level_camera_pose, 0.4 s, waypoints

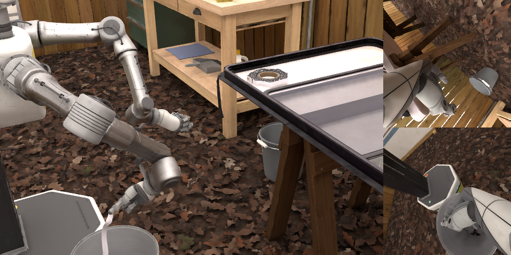R -298 896 1181, -80 44 -40, -11 55 82, 0, tips 17 40 136, 19 53 135, 7 49 68, -12 46 60. L -79 862 1737, 48 21 85, -77 -35 53, 39, tips 12 -13 134, 16 -89 136, 7 -47 80, -11 -44 71. Camera 1472, -2 46 89, 100 5 0
R426724545420544460489555582000t500500500i500500500m500500500r500500500 L480716684548521585423465553039t500500500i500500500m500500500r500500500

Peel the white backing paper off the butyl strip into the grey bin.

R425744545417536457481554582001t506543478i507464477 Li500499499
